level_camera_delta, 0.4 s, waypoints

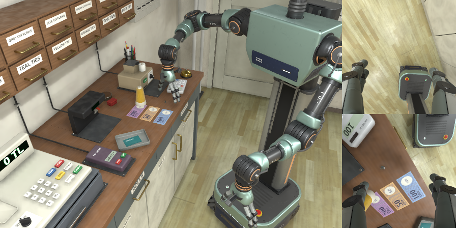R -21 816 1284, 0 100 0, 61 0 -79, 126, tips 0 -75 146, 12 74 147, -12 74 147. L 242 940 654, 0 100 0, -61 0 79, 126, tips 0 75 145, 12 -74 147, -12 -74 147. Camera 1688, -1 59 80, 100 1 0

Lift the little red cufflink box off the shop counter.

R501525500500500500500 L500525500500500500500
